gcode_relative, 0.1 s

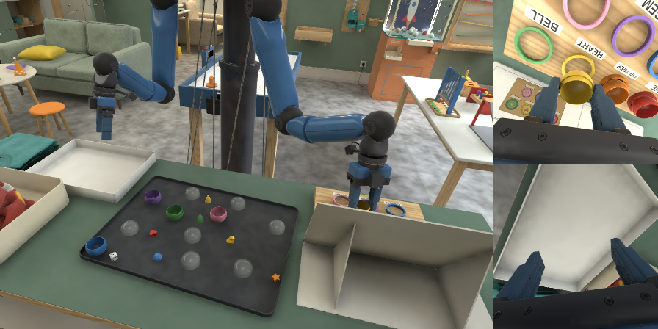R 478 -145 134, 31 5 -95, 39 90 18, 94. L 284 686 96, 13 11 -99, -64 77 0, 45. Base. Camera 994 745 625, -71 -44 -55, -55 84 4

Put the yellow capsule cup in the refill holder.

T2 G91 G1 X0.0 Y0.0 Z0.0 A0.0 B0.0 C0.0 S34.9
